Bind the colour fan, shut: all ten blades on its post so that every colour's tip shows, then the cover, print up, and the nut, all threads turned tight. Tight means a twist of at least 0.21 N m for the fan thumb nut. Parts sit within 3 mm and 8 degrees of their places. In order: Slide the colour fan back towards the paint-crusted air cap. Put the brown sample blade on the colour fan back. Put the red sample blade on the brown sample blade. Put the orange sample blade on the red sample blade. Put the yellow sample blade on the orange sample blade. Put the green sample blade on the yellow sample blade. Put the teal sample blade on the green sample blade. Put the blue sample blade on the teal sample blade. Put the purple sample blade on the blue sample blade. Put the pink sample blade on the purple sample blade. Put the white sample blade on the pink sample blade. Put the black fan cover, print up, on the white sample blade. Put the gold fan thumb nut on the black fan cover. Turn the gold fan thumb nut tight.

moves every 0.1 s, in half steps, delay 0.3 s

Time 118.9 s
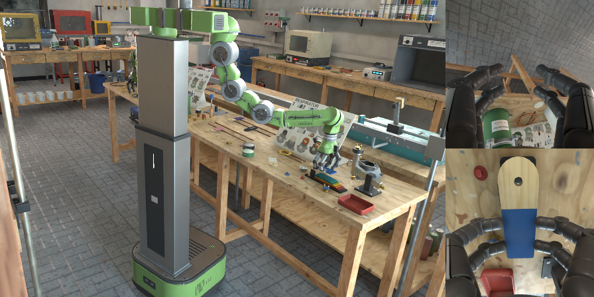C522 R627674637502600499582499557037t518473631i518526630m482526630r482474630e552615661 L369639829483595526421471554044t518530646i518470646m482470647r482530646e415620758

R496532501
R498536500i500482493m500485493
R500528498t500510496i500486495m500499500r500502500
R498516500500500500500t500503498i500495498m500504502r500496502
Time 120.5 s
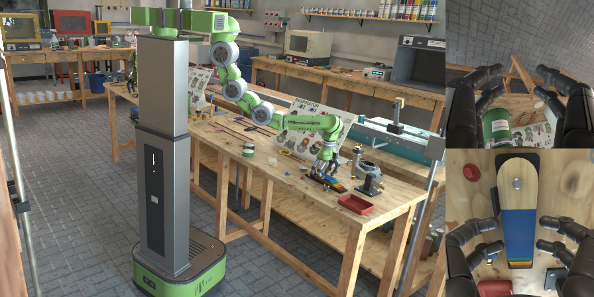C522 R626682637502600499582499557050t518467632i518533632m482531631r482468632e552616661 L369639829483595526421471554044t518530646i518470646m482470647r482530646e415620758

hold
hold
R496498499
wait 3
R498484500i500501500m500501501r500500501
R498468502
R492444509499494496500
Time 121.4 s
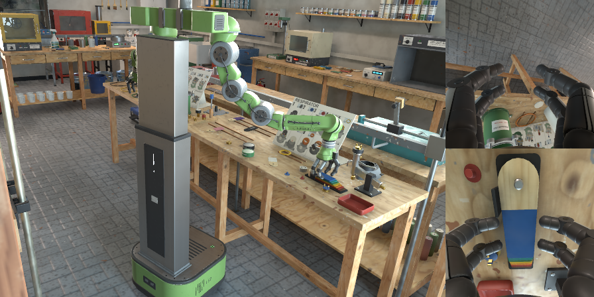C522 R626682637502600499582499557050t518467632i518533632m482533632r482467632e552616661 L369639829483595526421471554044t518530646i518470646m482470647r482530646e415620758

R481430525496486489500
R462444554492472476500
R441466579488458467500
R429478589489450480500
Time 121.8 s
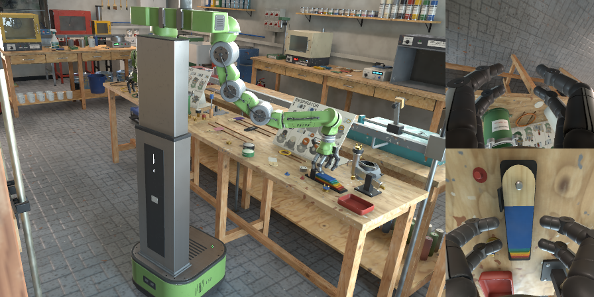C522 R625672639506600498579497561050t518467632i518533632m482534633r482467633e548617663 L369639829483595526421471553044t518530646i518470646m482470647r482530646e415620758

R427478586494450499500
R432482575499452516500
R437486566500454524500
R455490547500466520500
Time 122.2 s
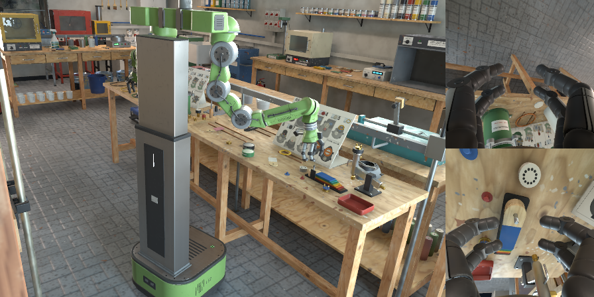C522 R612665657521598496554492584050t518467632i518533632m482534633r482467633e526625672 L368639829483595526421471554044t518530646i518470646m482470647r482530646e415620758

R470494531502478513500
R483498515501488506500
hold
hold
